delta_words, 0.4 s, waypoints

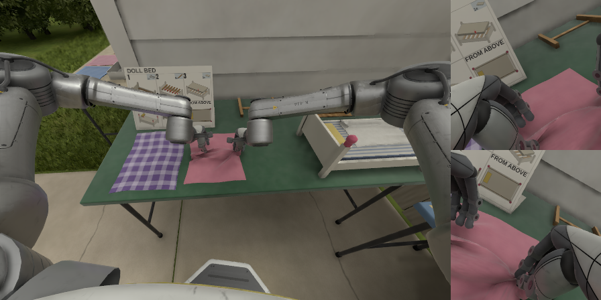R 51 526 474, -16 99 3, -5 -3 100, 0, tips 18 49 132, 25 58 135, 6 55 134, -11 51 131. L -89 521 486, 21 98 4, 5 3 -100, 27, tips 15 -29 134, 25 -73 135, 7 -72 136, -11 -73 131. Base. Head 6 48. Camera 570, 0 75 67, 100 0 0

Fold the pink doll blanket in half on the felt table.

R right 0t503526486i496481490m500491495r500501500 L down 9t500501500i500499501m500500500r500500500 B500500500
